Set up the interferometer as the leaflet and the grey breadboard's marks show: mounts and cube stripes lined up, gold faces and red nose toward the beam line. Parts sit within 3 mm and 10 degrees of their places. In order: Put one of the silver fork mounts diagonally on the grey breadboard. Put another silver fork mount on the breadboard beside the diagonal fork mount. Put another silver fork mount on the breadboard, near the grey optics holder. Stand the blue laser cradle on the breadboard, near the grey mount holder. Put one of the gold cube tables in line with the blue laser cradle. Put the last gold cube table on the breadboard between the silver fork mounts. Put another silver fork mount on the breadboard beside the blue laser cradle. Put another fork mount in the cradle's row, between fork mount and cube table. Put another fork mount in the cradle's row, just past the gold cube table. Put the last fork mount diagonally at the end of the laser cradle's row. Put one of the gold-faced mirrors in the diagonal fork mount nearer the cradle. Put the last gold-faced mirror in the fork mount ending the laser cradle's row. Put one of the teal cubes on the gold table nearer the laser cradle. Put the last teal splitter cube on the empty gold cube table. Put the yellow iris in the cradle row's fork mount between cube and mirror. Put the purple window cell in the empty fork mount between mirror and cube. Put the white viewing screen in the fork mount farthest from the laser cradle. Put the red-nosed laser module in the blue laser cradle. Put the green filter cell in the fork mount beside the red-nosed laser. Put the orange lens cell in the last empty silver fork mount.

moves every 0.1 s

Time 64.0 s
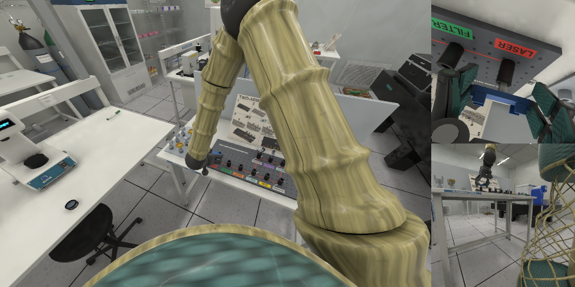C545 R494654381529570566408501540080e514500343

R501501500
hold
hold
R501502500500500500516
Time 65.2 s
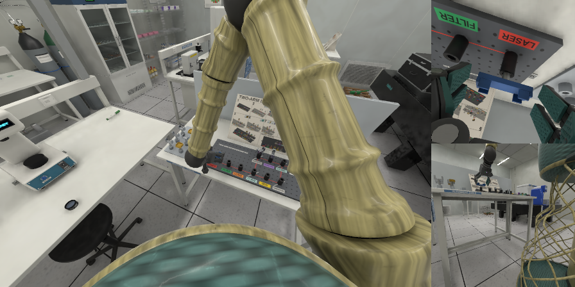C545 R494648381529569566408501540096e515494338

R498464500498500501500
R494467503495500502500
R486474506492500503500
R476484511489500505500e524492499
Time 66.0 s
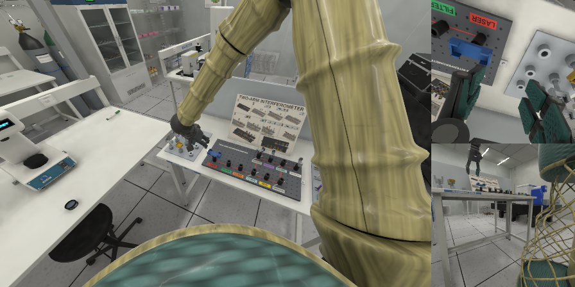C545 R474633389519589542408501539062e533488338

R456501519484500508500e520536532
R457502519484500508500e516541532
R457502520484500508500e511544531
R459504518484500508500e505545529
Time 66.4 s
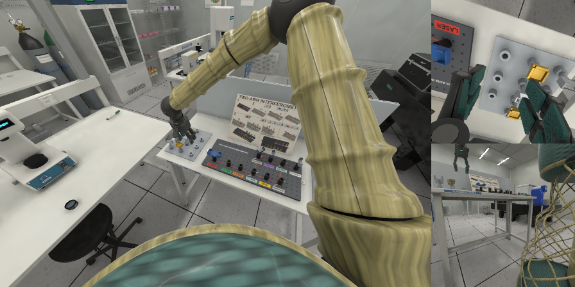C545 R455633397509598520408501540062e540504352

R463508516486500507500e500545526
R472515512489500506500
R483522507492500504500
R492523503495500503500
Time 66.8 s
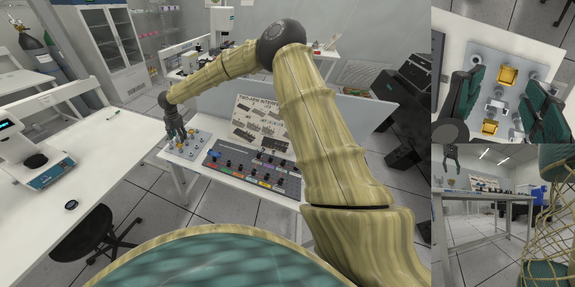C545 R443639403501600502408501540062e539521361

R497518500
R499511499
R500504499
hold
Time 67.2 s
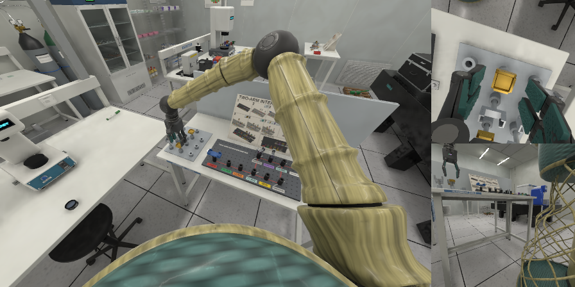C545 R442644403500600500408500539062e538525362

hold
R500504500
R499508500
R499515500
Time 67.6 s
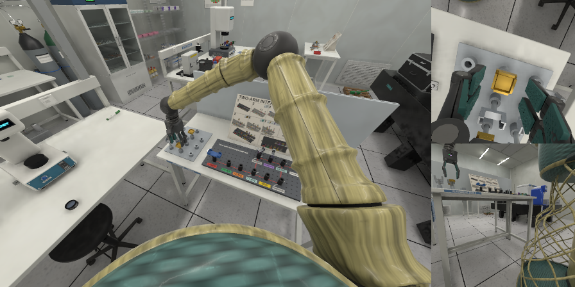C545 R442646403500600500408500540062e537526363

R499519500
R500517500
R500511500
Re501505502
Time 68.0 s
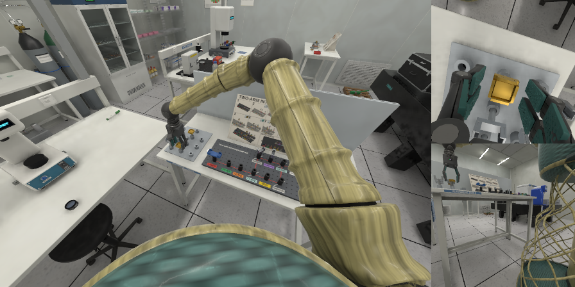C545 R442653403500600500408500540062e536530364

R500501499
hold
R500500500500500500460
R500500500500500500460
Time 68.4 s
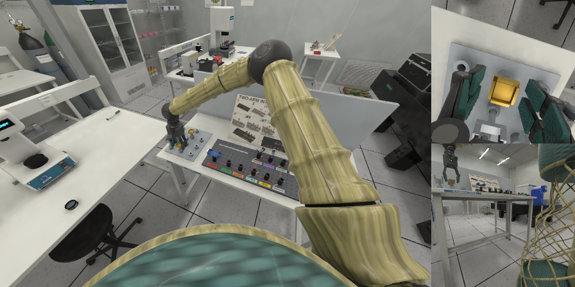C545 R442653403500600500408500540056e536530364

R500500500500500500460
R500500500500500500465
R500499500
R499495499
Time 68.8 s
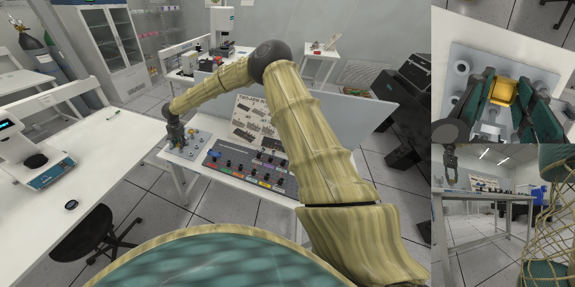C545 R442653403500600500408500540035e536530364

R499488499
R500475500
R501464500
R505458498e514477492
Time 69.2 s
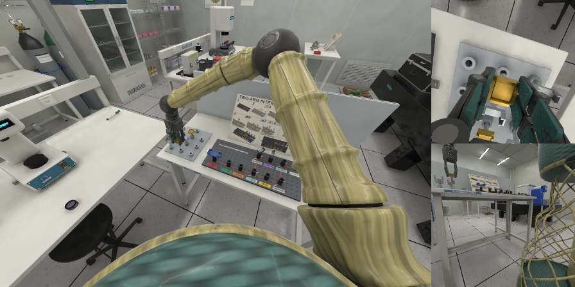C545 R442641403500600500408500540035e538525362

R511459495e519478492
R522469490
R534479487
R544490483
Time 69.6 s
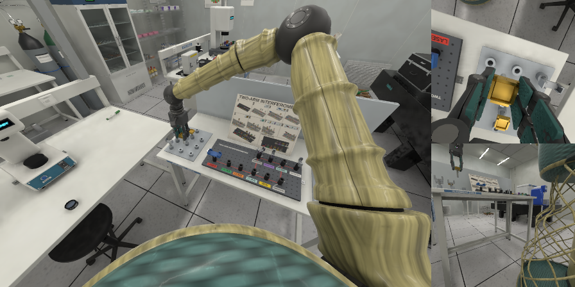C545 R454629399500600501408499540035e549514358

R549495481e544484491
R550498480e545487490
R550498480e544488488
R549498480e543489487
